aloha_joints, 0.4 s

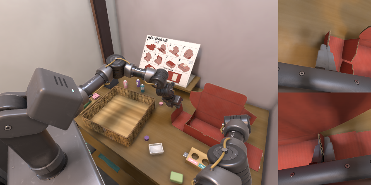R joints 89 0 -120 30 -42 12 -62, 819 -118 20, 52 15 -84, 29 -96 0, 2. L joints 99 25 -107 86 -58 -16 -12, 699 185 78, 53 -7 -84, 24 -94 24, 0. Torso joints 665. Base. Camera 132 -267 751, 42 66 -62, 82 -57 -5
[1.736, 0.438, -1.873, 1.500, -1.005, -0.288, -0.217, 0.00, 1.556, -0.008, -2.089, 0.520, -0.725, 0.209, -1.084, 0.02, 0.665, 0.000, 0.000, 0.000]

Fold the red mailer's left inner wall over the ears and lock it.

[1.808, 0.171, -1.906, 1.253, -1.204, -0.181, -0.231, 0.00, 1.529, -0.001, -2.080, 0.530, -0.672, 0.168, -1.084, 0.00, 0.665, 0.000, 0.000, 0.000]
